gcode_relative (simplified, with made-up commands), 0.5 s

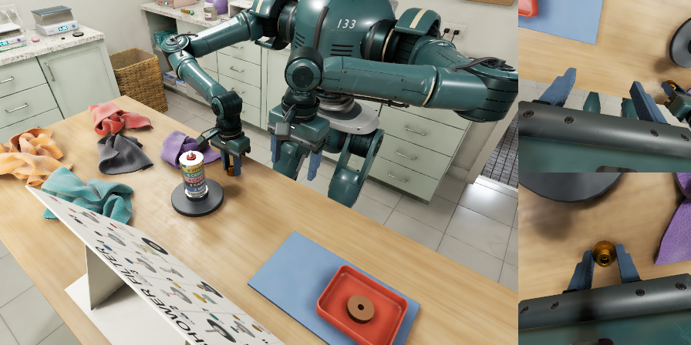R 404 -93 17, -1 1 -100, -1 -100 -1, 33. L 463 149 190, 1 -1 -100, 0 -100 1, 80. Base. Camera 918 413 610, -60 -47 -65, -62 78 1

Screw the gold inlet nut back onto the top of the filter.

T1 G91 G1 X-0.1 Y-0.2 Z28.3 A-0.1 B0.1 C0.0 S22.6
